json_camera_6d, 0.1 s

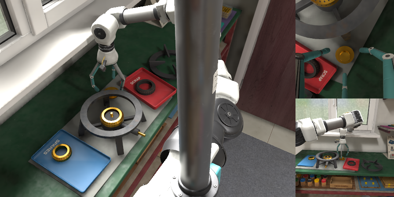R -160 -55 1298, -1 68 73, -79 -45 41, 101, tips 0 -57 199, 50 29 199, -49 28 200. Base. Camera 966, 2 -68 -73
{"arm": {"position": [-0.160, -0.055, 1.298], "rotation": [-0.608, 0.574, -0.549, -0.794, -0.451, 0.408], "gripper": 0.101, "thumb": [0.000, -0.057, 0.199], "index": [0.050, 0.029, 0.199], "middle": [-0.049, 0.028, 0.200]}, "base": [0.000, 0.000, 0.000]}

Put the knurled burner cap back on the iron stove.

{"arm": {"position": [-0.159, -0.052, 1.301], "rotation": [-0.608, 0.574, -0.549, -0.794, -0.452, 0.407], "gripper": 0.100, "thumb": [0.000, -0.055, 0.200], "index": [0.048, 0.028, 0.199], "middle": [-0.048, 0.028, 0.200]}, "base": [0.000, 0.000, 0.000]}
